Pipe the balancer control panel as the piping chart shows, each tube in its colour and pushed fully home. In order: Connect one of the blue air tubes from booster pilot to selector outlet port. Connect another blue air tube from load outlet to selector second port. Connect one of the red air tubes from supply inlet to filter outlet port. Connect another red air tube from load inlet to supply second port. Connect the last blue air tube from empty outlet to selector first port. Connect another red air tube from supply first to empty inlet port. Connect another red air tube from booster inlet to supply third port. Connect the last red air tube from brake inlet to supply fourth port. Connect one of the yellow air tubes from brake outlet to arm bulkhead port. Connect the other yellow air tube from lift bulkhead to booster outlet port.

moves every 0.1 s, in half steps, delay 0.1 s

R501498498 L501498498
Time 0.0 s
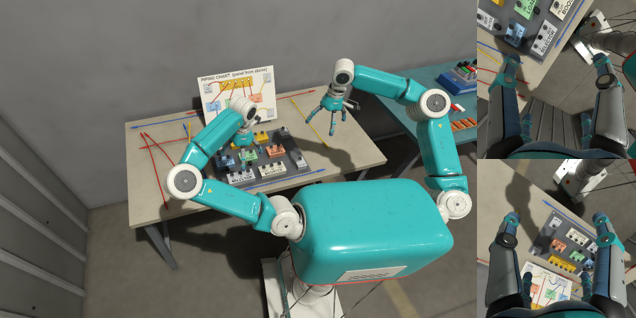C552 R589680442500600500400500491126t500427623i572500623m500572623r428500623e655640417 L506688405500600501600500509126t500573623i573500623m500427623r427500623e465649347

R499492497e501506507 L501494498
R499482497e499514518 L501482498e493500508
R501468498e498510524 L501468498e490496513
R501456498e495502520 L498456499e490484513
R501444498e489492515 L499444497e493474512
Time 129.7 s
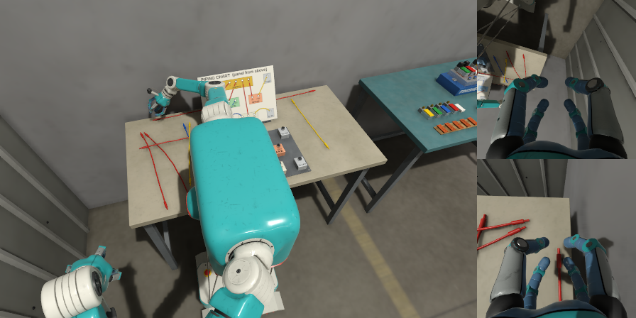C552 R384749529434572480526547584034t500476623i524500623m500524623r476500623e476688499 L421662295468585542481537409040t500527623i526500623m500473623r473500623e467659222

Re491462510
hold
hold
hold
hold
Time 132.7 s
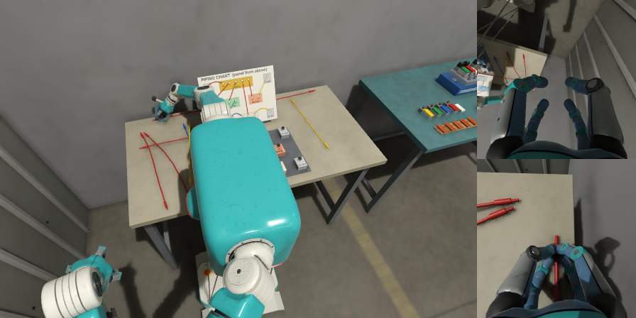C552 R386764532435572477525549584008t500493624i507500624m500515621r485500622e464696494 L421662295468585542481537409040t500527623i526500623m500473623r473500623e467659222

Rt500508494i487500491m500492496r509500496
Rt500518487i473500479m500478486r523500486
Rt500526479i465500465m500468475r532500474
Rt500525479i464500464m500468474r532500473
hold
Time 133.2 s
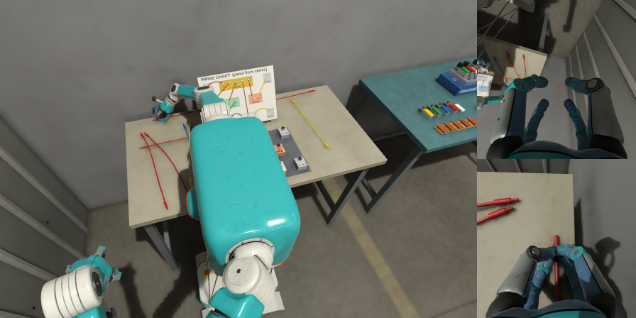C552 R386764532435572477525549584002t500497621i506500623m500512620r488500620e464696494 L421662295468585542481537409040t500527623i526500623m500473623r473500623e467659222

Rt500522481
hold
hold
R484474488500498498500 L499502496
R465444472501492496500e509456523 L498508491
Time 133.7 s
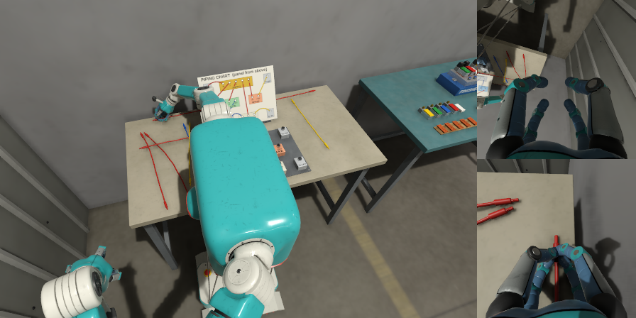C552 R386764532435572477525549584001t500497620i506500623m500512620r488500620e465695495 L421662295468585542481537409040t500527623i526500623m500473623r473500623e467659222

R455426436504472493500t500520484i466500468m500471477r529500477 L497514485
R457432400505452489500t500515489i472500478m500478485r523500485 L498518483
R463442383507442487500 L496518483
R471450383509440488500 L496518483502500502500
R484454383510440490500i472500477 L496518483
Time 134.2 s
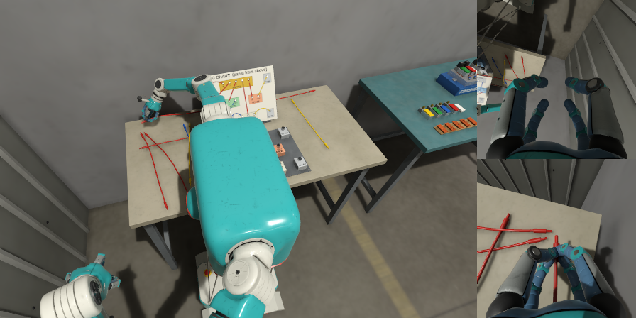C552 R376748509453579460497544590001t500497620i506500623m500512620r488500621e461682498 L419666291468585542481537409040t500527623i526500623m500473623r473500623e471663220

R494454384510438490500t500518487i469500473m500474481r526500481 L498518481
R499456387512438491500t500517488i470500475m500475483r525500483 L498518481
R501456389512440492500t500517486i469500473m500474481r526500481 L496518483
R508456391513440495500t500517487i470500474m500475482r525500482e469472493 L496520483502500500500
R518454393513440497500t500515489i472500477m500477484r523500484 L498520483
